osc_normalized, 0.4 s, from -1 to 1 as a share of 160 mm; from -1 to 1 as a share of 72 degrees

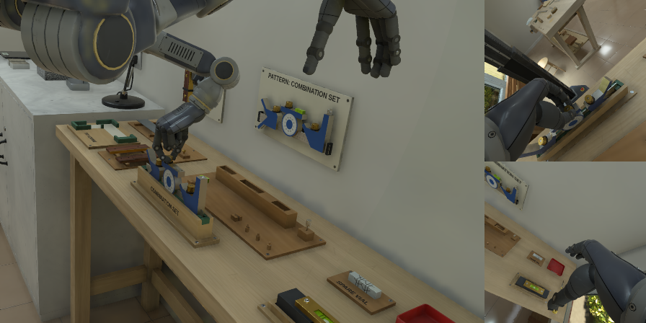R 411 -321 442, 0 0 -100, 100 0 0, 96, tips 15 -12 123, 21 106 124, 4 106 125, -13 107 122, -28 104 102. L 413 174 126, 0 0 -100, 99 -17 0, 5, tips 24 -38 124, 24 -61 126, 5 -55 124, -10 -41 57, -22 -42 51. Base. Camera -96 -798 534, 56 75 -34, 82 -56 12

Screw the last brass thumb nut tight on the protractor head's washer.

[0.000, 0.000, 0.000, 0.000, 0.000, 0.000, -1.00, 0.000, 0.000, 0.000, 0.000, 0.000, 0.000, 0.000, 0.000, 0.000, 0.000, 0.000, 0.000, 0.000, 0.000, 0.000, 0.000, 0.001, 0.001, 0.000, -0.003, 0.341, 0.74, 0.039, 0.089, 0.021, 0.016, -0.087, 0.020, -0.007, -0.037, 0.007, 0.007, 0.004, 0.006, -0.001, 0.004, 0.010, 0.000, 0.000, 0.000]
